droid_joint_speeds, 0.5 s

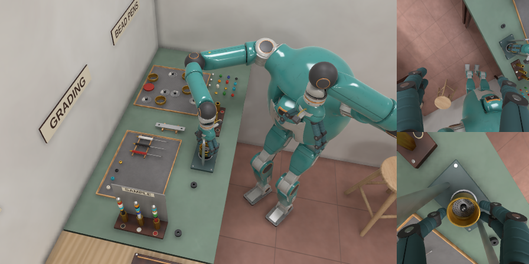R joints 90 56 -67 102 85 -89 -23, 489 -151 67, 0 0 -100, 2 100 0, 59, tips 0 -39 145, 12 38 147, -12 37 147. L joints 143 72 -80 87 -56 115 -36, 431 218 444, 0 0 -100, 0 -100 0, 126, tips 0 75 145, 12 -74 147, -12 -74 147. Torso joints 435. Base. Camera 1127 515 1222, -44 -49 -75, -76 65 2

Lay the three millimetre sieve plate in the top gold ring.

[0.05, 0.02, 0.04, 0.01, 0.05, -0.05, 0.00, 0.49, 0.000, 0.000, 0.000, 0.000, 0.000, 0.000, 0.000, 0.002, 0.000, 0.00, 0.00, 0.00, 0.00, 0.00, 0.00, 0.00, 0.00, 0.000, 0.000, 0.000, 0.000, 0.000, 0.000, 0.000, 0.000, 0.000, 0.000, 0.000, 0.000, 0.000]
